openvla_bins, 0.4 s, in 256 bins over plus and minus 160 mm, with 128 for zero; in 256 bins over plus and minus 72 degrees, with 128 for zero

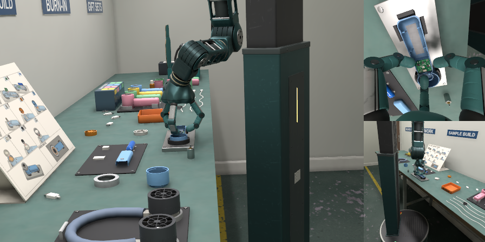R -6 35 1466, 5 98 22, 67 13 -73, 39, tips 0 -28 136, 24 14 137, -24 14 137. Base. Camera 379, -5 -98 -21

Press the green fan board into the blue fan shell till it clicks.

126 119 127 128 128 128 20 128 138 128 122 124 128 134 124 128 128 128 128
